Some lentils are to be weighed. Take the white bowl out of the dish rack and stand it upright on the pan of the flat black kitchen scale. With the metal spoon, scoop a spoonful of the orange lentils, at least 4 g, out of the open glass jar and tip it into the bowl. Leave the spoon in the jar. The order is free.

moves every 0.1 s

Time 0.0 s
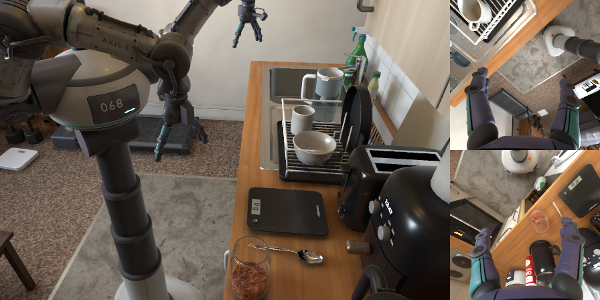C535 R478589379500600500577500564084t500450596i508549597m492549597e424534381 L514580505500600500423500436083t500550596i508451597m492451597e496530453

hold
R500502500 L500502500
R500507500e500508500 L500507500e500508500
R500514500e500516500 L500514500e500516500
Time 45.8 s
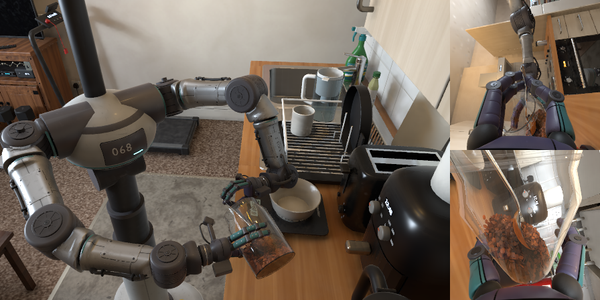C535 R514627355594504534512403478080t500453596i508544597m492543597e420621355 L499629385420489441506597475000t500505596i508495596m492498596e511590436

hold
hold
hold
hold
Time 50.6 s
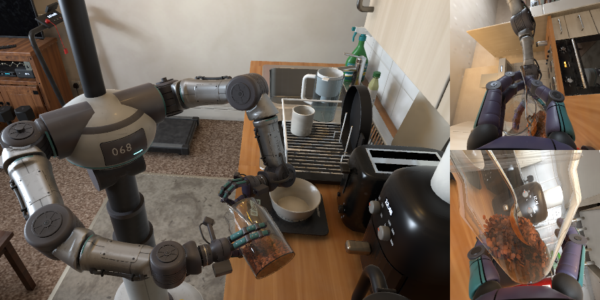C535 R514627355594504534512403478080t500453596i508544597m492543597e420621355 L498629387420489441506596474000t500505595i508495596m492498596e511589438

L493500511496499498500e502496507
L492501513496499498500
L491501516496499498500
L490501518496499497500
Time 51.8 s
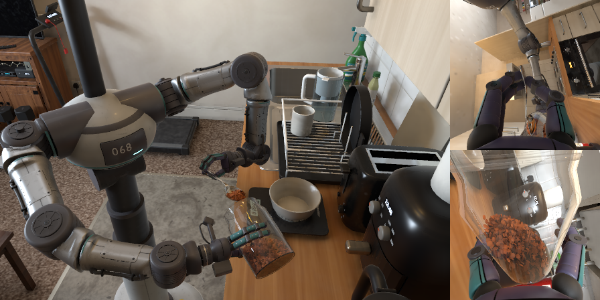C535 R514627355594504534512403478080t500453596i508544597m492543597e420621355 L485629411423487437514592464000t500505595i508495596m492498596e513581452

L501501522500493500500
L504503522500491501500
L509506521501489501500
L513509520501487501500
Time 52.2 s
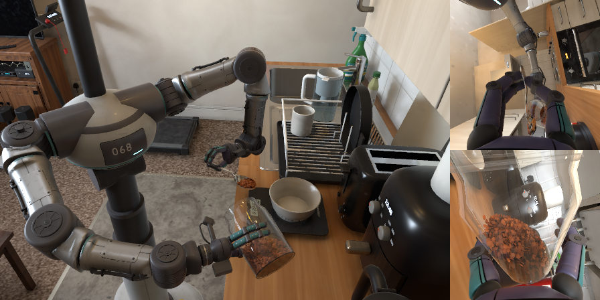C535 R514627355594504534512403478080t500453596i508544597m492543597e420621355 L489631420434487426518593467000t500505595i508495596m492498596e514581461

L515511518501486501500
L516513516501486501500
L517514514501487501500
L518515512501487500500e502515519
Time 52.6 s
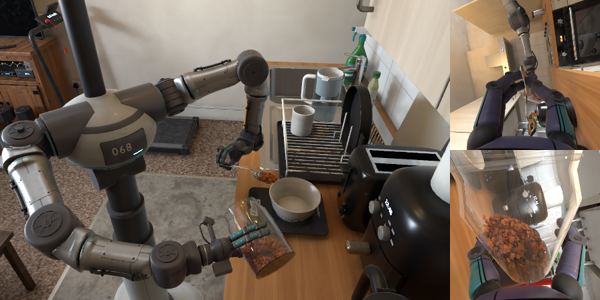C535 R514627355594504534512403478080t500453596i508544597m492543597e420621355 L495636426449487415522594472000t500505595i508495596m492498596e515586468

L520516510501486500500
L520517509500486501500
L517516508500488501500
L515514507501489501500
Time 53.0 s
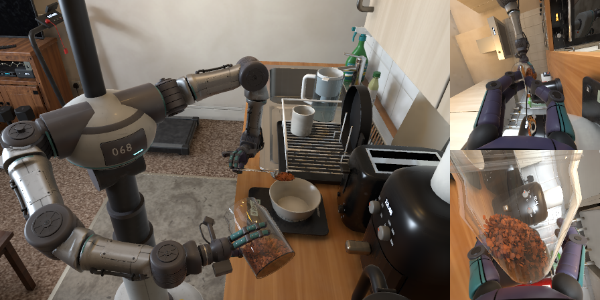C535 R514627355594504534512403479080t500453596i508544597m492543597e420621355 L504643430467487406526594478000t500505595i508495596m492498596e516594476

L513512505501491501500
L510509504501493500500
L507506503500495500500
L504504502500497500500
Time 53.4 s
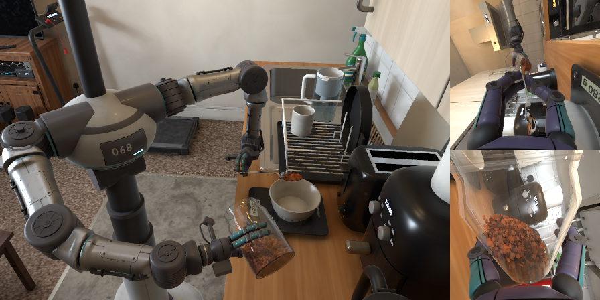C535 R514627355594504534512403478080t500453596i508544597m492543597e420621355 L509648432479488403527595482000t500505595i508494596m492498596e515598479

L502502501
Lm500510495
hold
hold
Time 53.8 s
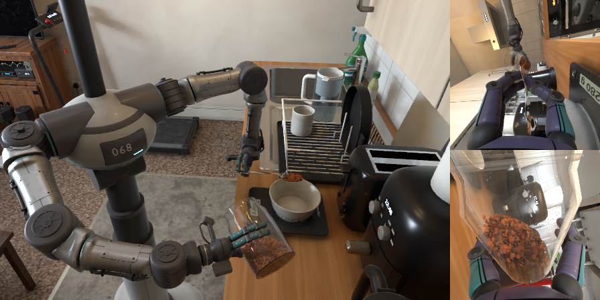C535 R514627355594504534512403478080t500453596i508544597m492543597e420621355 L510648432479488403527595482000t500505595i508495596m492497596e515598480

hold
L499497501501500502500
L499495501502500504500
L500492500503500507500
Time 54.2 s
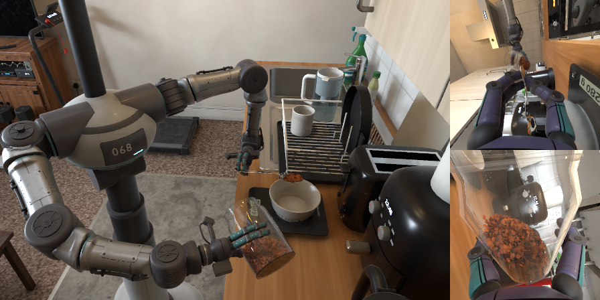C535 R514627355594504534512403478080t500453596i508544597m492543597e420621355 L510647433479489403524596484000t500505595i508494596m492497596e515597479

L500488500504500510500
L500485500504500513500
L501484499505500515500
L503484499506500516500
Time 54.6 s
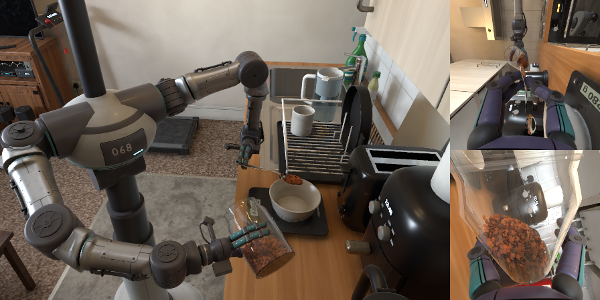C535 R514627355594504534512403478080t500453596i508544597m492543597e420621355 L510641432482493402502600492000t500505595i508494596m492497596e515590474

L504483499506500516500
L505484498506500516500
L506484497506500516500
L508485497506500516500
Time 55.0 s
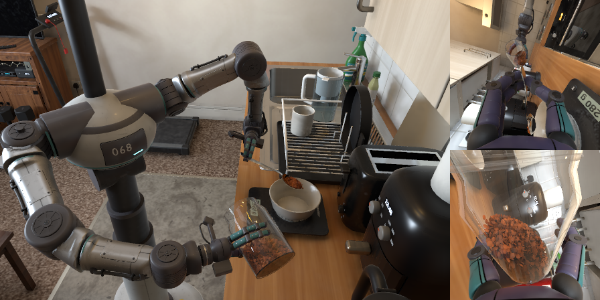C535 R514627355594504534512403478080t500453596i508544597m492543597e420621355 L513634431483498402477597502000t500505595i508494596m492497596e513581468

L509485497506500516500
L510486496506500515500
L510487496506500515500e493487498
L512488496506500516500e493488504
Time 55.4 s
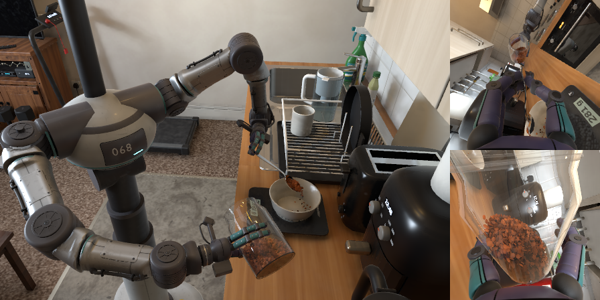C535 R514627355594504534512403478080t500453596i508544597m492543597e420621355 L518628429483503402454588510000t500505595i508495596m492497597e510575464

L513488496506500516500e494490499
L514489495506500516500
L514491494506499516500
L513493495505499514500m500512494
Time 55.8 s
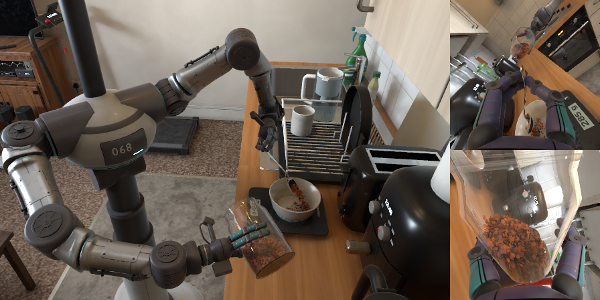C535 R514627355594504534512403478080t500453596i508544597m492543597e420621355 L523624427482507402436575517000t500505595i508495596m492497597e508571462

L512494496504500511500
L508496497503500508500
L504498498502500505500
L502499499
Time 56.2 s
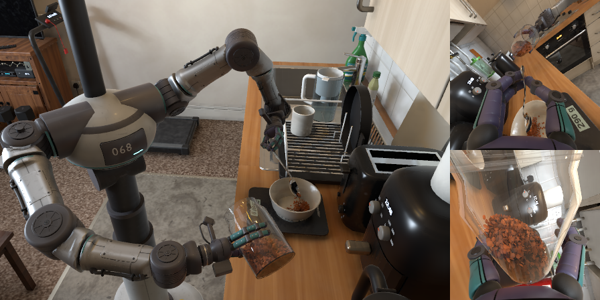C535 R514627355594504534512403478080t500453596i508544597m492543597e420621355 L527623426481509402427565521000t500505595i508495596m492497597e508571460

hold
hold
hold
hold
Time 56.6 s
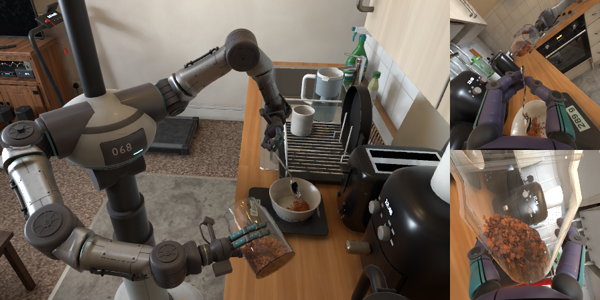C535 R514627355594504534512403478080t500453596i508544597m492543597e420621355 L528623426481509402427565520000t500505595i508495596m492497597e508571460

hold
hold
hold
hold
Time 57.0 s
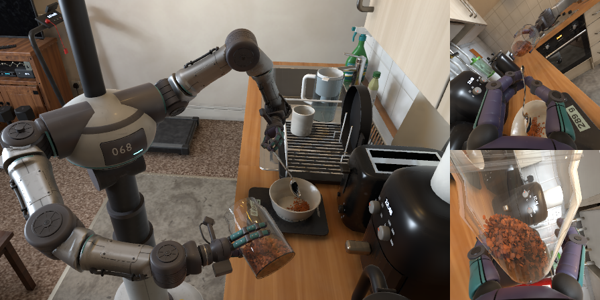C535 R514627355594504534512403478080t500453596i508544597m492543597e420621355 L528623426481509402427565520000t500505595i508495596m492497597e508571460

hold
R499500501502501501500 L500497501
R499502501504502501500 L500494501500500501500t500485492m500513493
R499505501508503502500 L499490500500500502500
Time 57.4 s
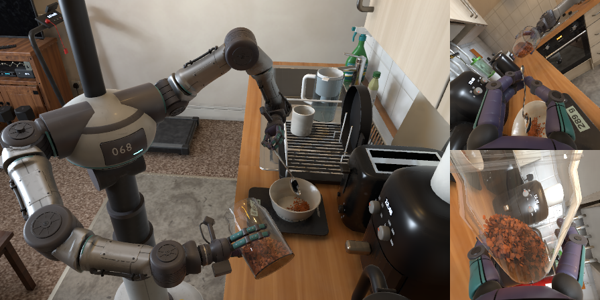C535 R514628356595504532513404474080t500453596i508544597m492543597e420621354 L528621426481509402426564520000t500505595i508495596m492497597e507570460

R498508502511503503500 L499487500500500502500
R498511503514504504500 L500484500500501502500
R498512504516505504500 L499483498500501503500
R499512504516506504500 L497482496500502503500
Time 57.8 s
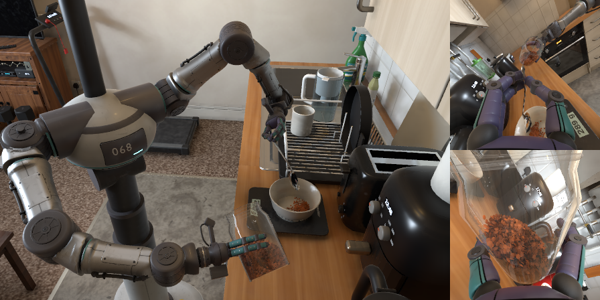C535 R514633357596503527516414452080t500453596i508544597m492543597e418625355 L527614425479509403424561521000t500505595i508495596m492497597e504566459

R498512504517506504500 L496483494500502502500
R498512505517505504500 L495485492500503502500
R498512504516505504500 L493487489500504502500
R498513504516505505500 L491490487500504501500
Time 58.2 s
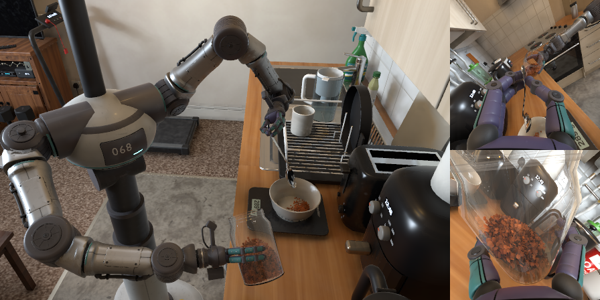C535 R513639358598504519517430431080t500453596i508544597m492544597e416629355 L525608421474508404423559526000t500505595i508495596m492497597e501563457

R498512504517505505500 L490493485500504500500
R498512504517506504500 L490493485500504499500
R499512504516506504500 L490493485500504500500
R499512504516505504500 L490494485500505500500
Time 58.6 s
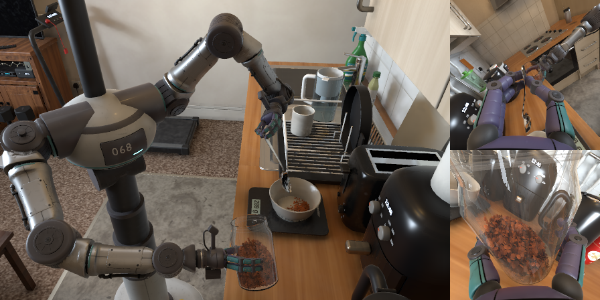C535 R513645360599507512514452414080t500453596i508544597m492544597e415633357 L520605414468508406425559530000t500505595i508495596m492497597e497560453

R498512504517505504500 L490494484500505500500
R498512504517505505500 L490493484500504500500
R498512504516505505500 L489493484500505500500
R499512504516505504500 L488494482499505500500
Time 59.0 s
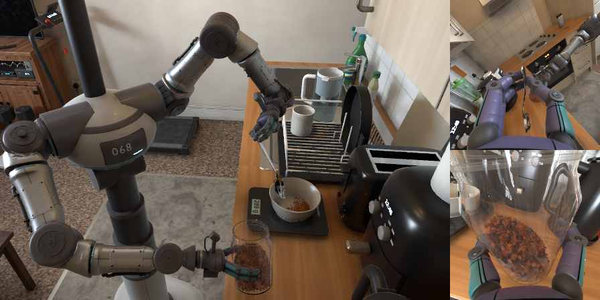C535 R512651361599512507510476403080t500453596i508545597m492544597e415636359 L516602407461508408427559536000t500505595i508495596m492497597e494559449

R499512504516505504500 L488495481499505500500
R498512503514505504500 L487495479500506500500
R498512503512504503500 L485495478500507500500
R499512502508503502500 L484495477500507500500
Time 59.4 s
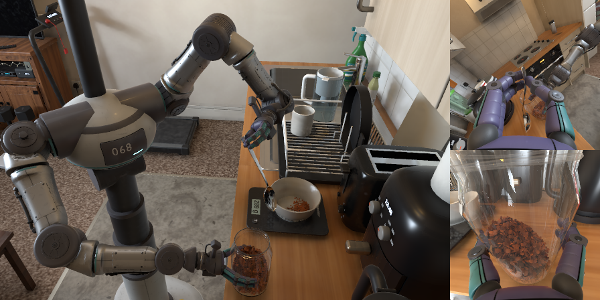C535 R512657363599516503504497400080t500453596i508545597m492544597e414640361 L510600397452508412431559543000t500505595i508495596m492497597e492558444

R500512501505502501500 L484496476501507500500
R500512501 L484496475501507500500
R499509501 L484497475500507500500
R499506500 L486500477500506501500
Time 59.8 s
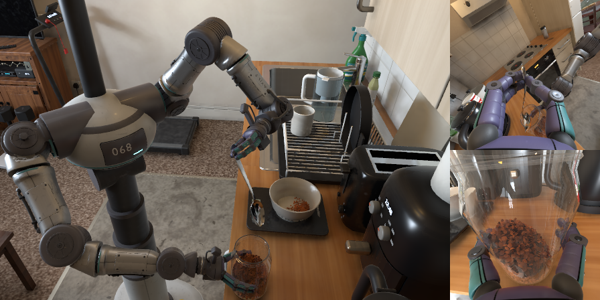C535 R511662363599517502502500400080t500453596i508545597m492544597e415642364 L504599387444509417435558550000t500505595i508495596m492497597e488559438

R500503500 L488503480500506501500
R500501500 L491508484500505500500
L493512487501503500500t500484491i500515492m500513492
L496517490501502501500
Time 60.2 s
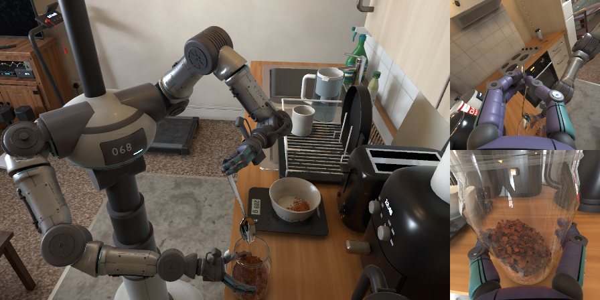C535 R512663363599517502502500400080t500453596i508545597m492544597e415643365 L499604379438509422439557555000t500505595i508495596m492497597e489562432

L499522493
L501524495
L502525497501500501500
L502524498
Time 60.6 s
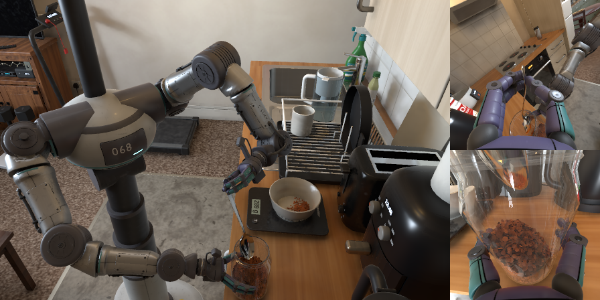C535 R512663363599517502502500400080t500453596i508545597m492544597e415643365 L500615377437508423438555556000t500505595i508495596m492497597e493569428

L502523498501500500500
L501522498501500500500
L501520499
L501518499
